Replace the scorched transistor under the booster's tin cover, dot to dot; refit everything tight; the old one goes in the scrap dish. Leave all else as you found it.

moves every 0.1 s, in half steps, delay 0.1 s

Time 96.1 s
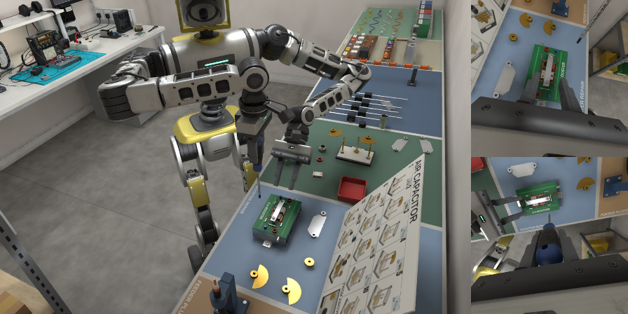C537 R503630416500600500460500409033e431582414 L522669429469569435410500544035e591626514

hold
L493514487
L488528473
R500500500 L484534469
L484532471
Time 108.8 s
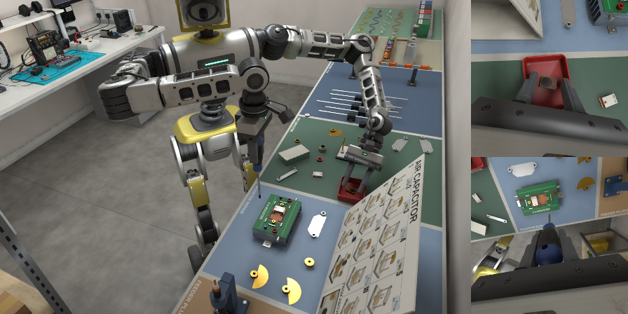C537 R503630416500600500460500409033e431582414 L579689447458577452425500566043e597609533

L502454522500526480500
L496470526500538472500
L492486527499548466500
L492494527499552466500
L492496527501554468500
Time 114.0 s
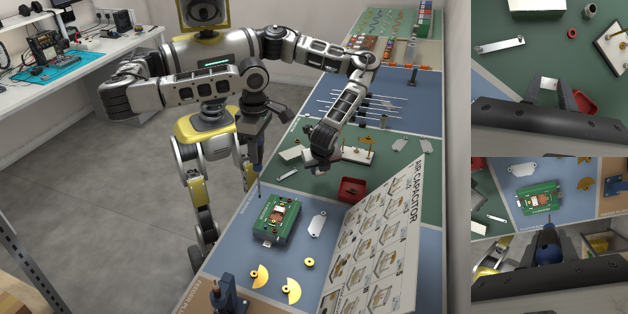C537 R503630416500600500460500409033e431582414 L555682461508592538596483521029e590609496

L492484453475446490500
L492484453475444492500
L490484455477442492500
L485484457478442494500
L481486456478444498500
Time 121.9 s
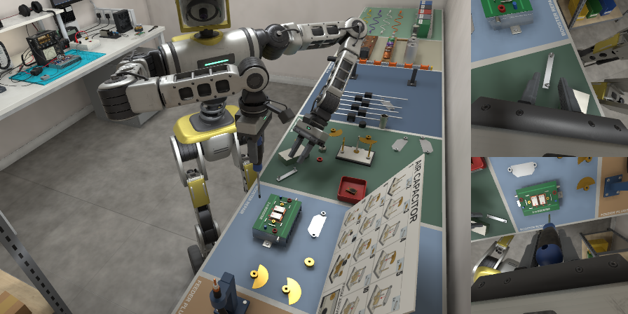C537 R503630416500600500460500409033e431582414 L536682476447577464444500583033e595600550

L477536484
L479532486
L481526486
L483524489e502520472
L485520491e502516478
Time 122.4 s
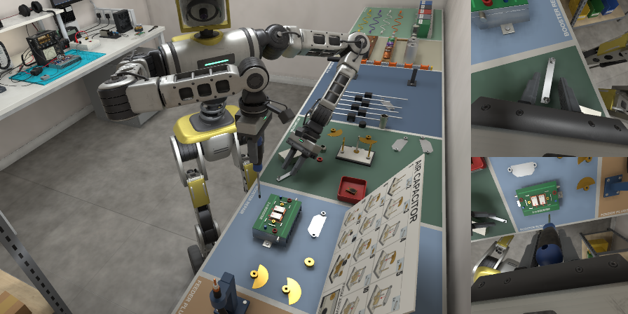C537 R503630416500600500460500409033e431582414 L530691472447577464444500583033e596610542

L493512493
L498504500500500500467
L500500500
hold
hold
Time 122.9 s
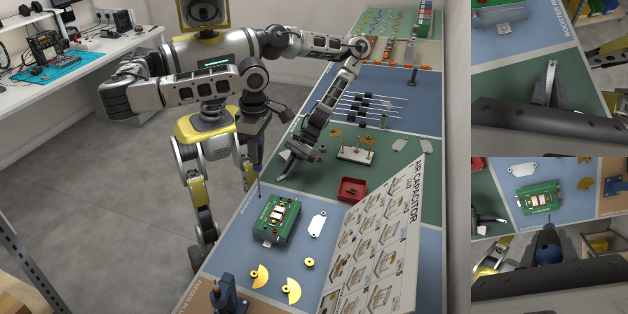C537 R503630416500600500460500409033e431582414 L529693471447577464444500583013e596612539

hold
hold
L500482500
L504462498500498500500
L515450491500492498500
L524446480502484498500
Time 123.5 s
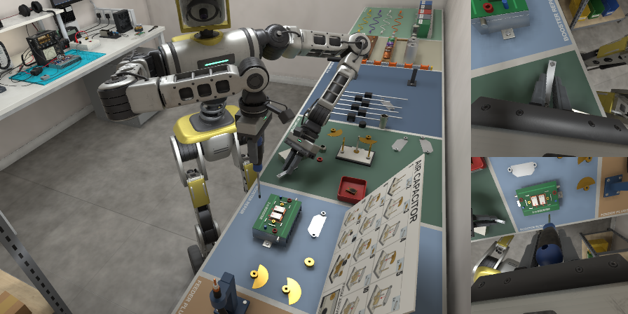C537 R503630416500600500460500409033e431582414 L530686470448577463441500581013e596608541

L535438463502472498500
L541434443502462498500
L512452421500466498500
L480478404500472500500
L458494398500478500500
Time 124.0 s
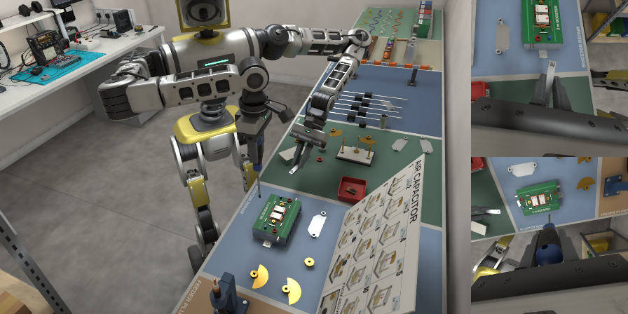C537 R503630416500600500460500409033e431582414 L534673453462578451421500562013e597610535

L450500400498482500500e485562388
L448504401498482502500e475556390
L448506405498482502500e464552397
L453504414498486502500
L460502428498488500500
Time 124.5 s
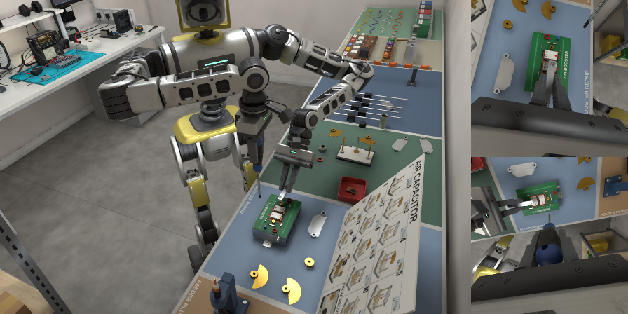C537 R503630416500600500460500409033e431582414 L522674428469577445413500549013e592623511

L470502447498490500500
L481502466
L491502483500498502500
hold
L500500502500500500500
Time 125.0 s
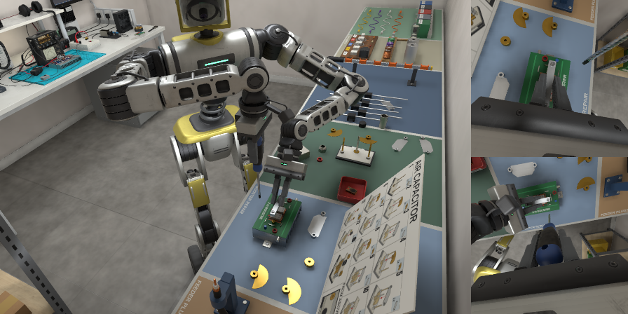C537 R503630416500600500460500409033e431582414 L516674418472577443410500544013e584629498

L500500502
hold
hold
L500512500
L500522500
L500524502
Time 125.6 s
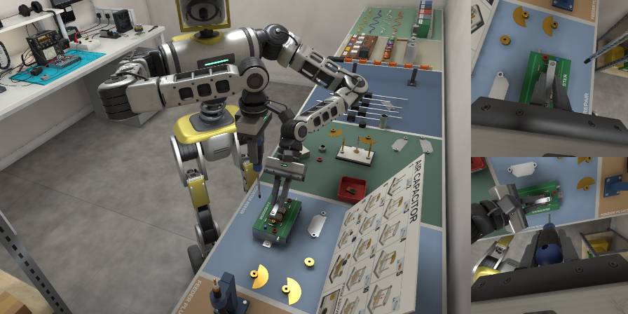C537 R503630416500600500460500409033e431582414 L516676418472577443410500544013e584629499

L500520500
L500516500
L500514500
L500510498
hold
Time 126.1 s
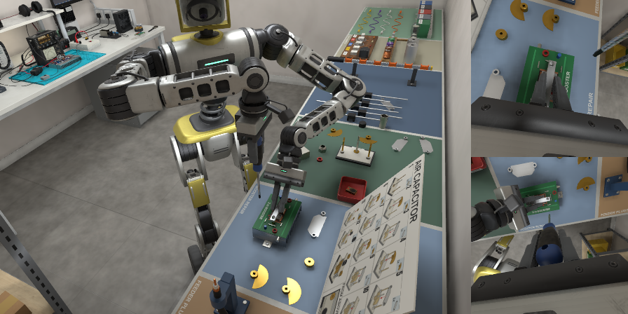C537 R503630416500600500460500409033e431582414 L516681418472577443410500544013e583631499

hold
L502498500
L502498502
L502500504
L498502504
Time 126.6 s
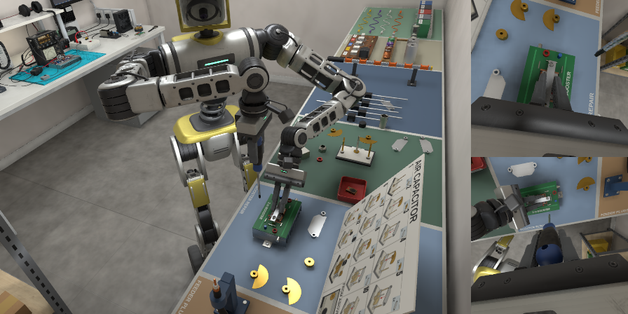C537 R503630416500600500460500409033e431582414 L516681418472577443410500544013e583632500

L496500500
L496500496
L498500496
hold
L500502500
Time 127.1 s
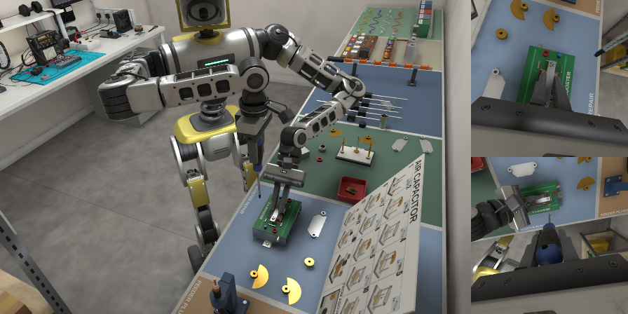C537 R503630416500600500460500409033e431582414 L516681418472577443410500544013e583632499

hold
hold
L500502500500500500521
hold
hold
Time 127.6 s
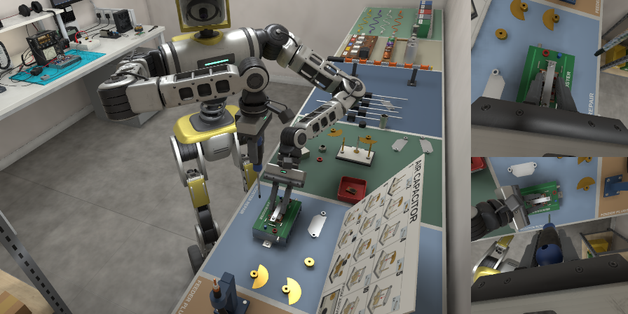C537 R503630416500600500460500409033e431582414 L516681418472577442410500544034e583632500

hold
L502490504
L505474512
L512462521e521476514
R504500502 L516456531500502500500e528468522
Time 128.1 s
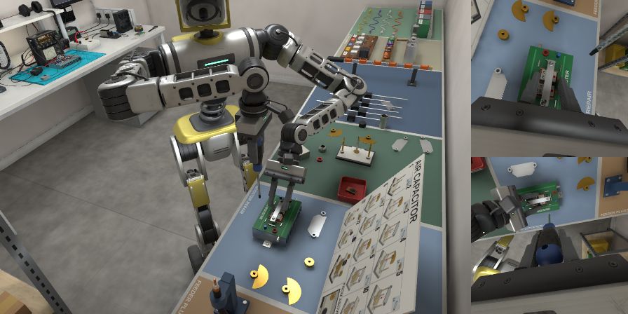C537 R503630416500600500460500409033e431582414 L517676420472577442410500544034e585629501

R509502507 L522462548498508502500
R515506511 L533476567496514504500
R521508514 L541490584494516503500
R523508514 L543494592494518505500
R530512521 L539494583494518505500
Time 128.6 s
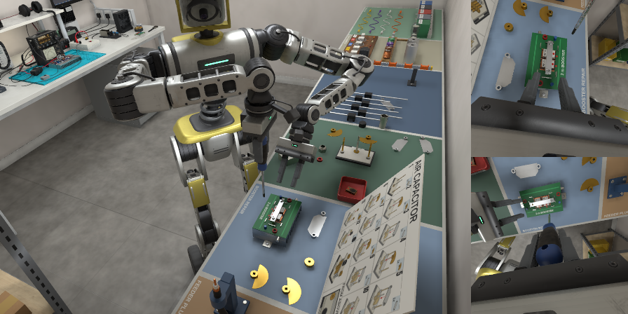C537 R507631419500600500460500409033e434582415 L525670437464574443415500553034e593621517

R548520532 L533494569494514503500
R555526537 L520496546496510502500
R550530532 L509500519
R534532521
R517530511
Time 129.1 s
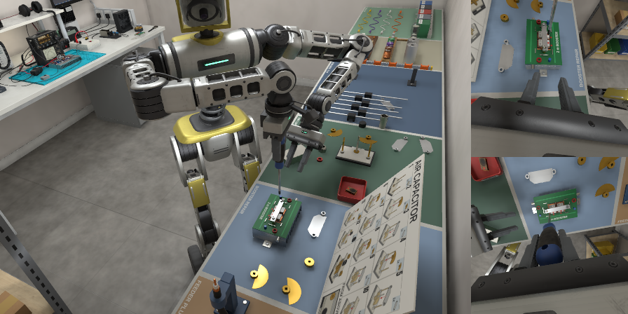C537 R520639427500600500460500409033e448586418 L531669450457571444420500561034e597610536

R506522504 L500500500
hold
hold
hold
hold
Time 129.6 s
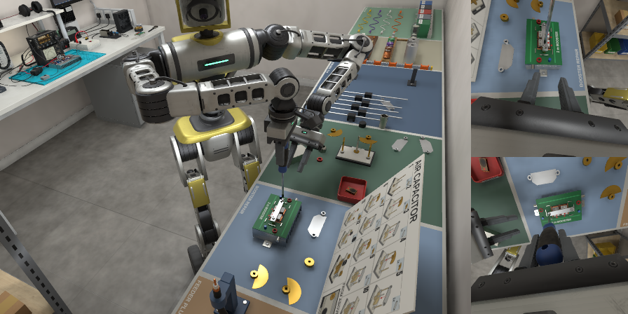C537 R520642428500600500460500409033e449587418 L531669450457571444420500561034e597610536

hold
R500500500
hold
hold
hold
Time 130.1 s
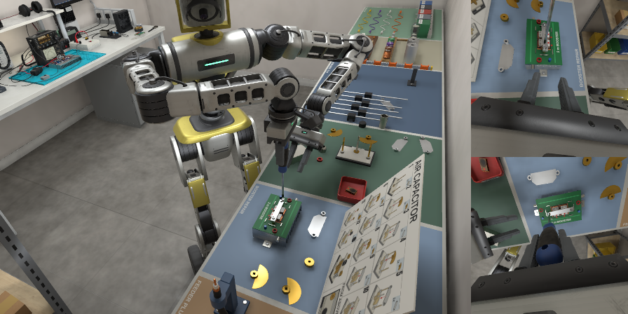C537 R520642428500600500460500409033e449587418 L531669450457571444420500561034e597610536

hold
hold
hold
hold
hold
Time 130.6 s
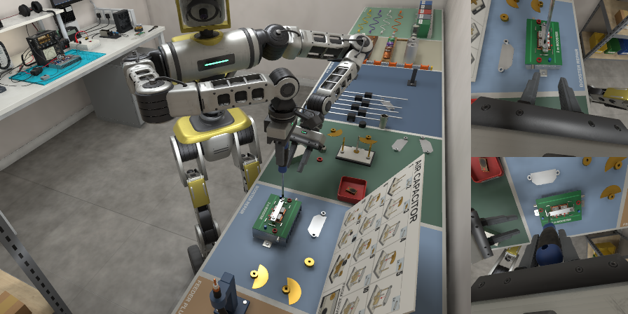C537 R520642428500600500460500409033e449587418 L531669450457571444420500561034e597610536

hold
hold
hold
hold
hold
